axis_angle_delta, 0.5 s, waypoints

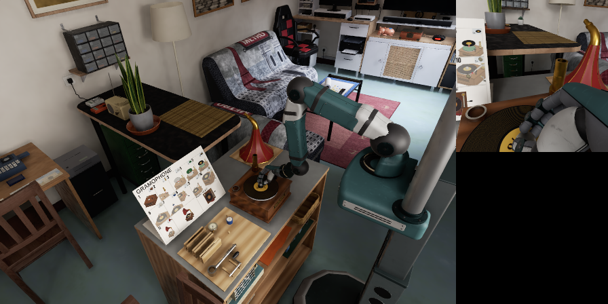R 528 41 145, 38 48 -79, 79 -62 0, 11, tips 21 34 122, 24 58 124, 6 63 126. Base. Camera -7 891 1107, 52 -60 -60, -79 -61 -7

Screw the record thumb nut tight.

position: -0.1 0.0 -0.4; rotation: 0.66 -0.52 -0.54 1.9; gripper: 4.6; thumb: -1.2 -2.2 0.1; index: 0.1 1.5 0.2; middle: 0.1 1.2 0.0
base: 0.0 0.0 0.0
